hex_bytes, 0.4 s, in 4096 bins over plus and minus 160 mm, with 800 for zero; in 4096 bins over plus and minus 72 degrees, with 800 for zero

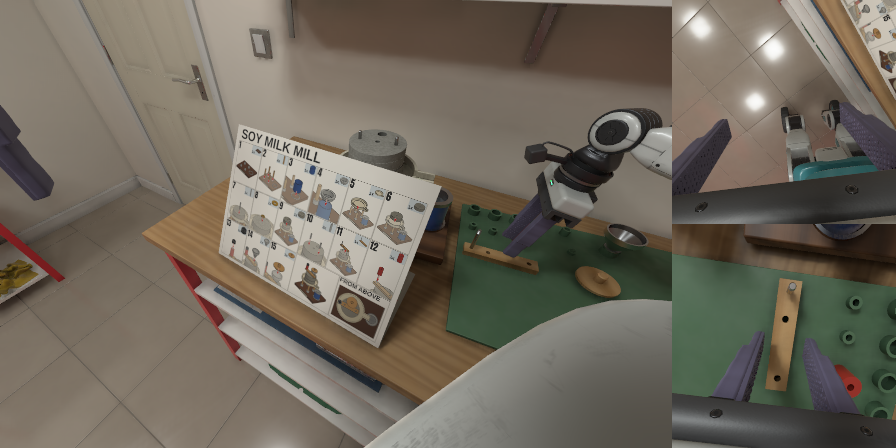R 379 421 394, -16 99 7, 40 0 92, 46. L -300 118 143, 0 100 0, 87 0 50, 128. Base. Head -30 43. Camera 491, 0 68 73, 100 0 0

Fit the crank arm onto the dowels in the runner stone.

7A27F49F18057FC7F1A42800800800800800800000800800800800800
